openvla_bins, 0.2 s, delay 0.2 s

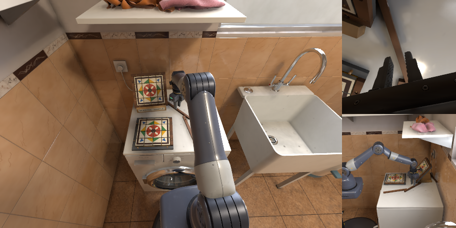R 43 -54 941, 0 67 74, 70 -53 48, 24. Base. Camera 711, 0 -66 -75

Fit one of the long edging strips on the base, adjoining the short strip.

128 131 132 128 128 128 56 128 128 128
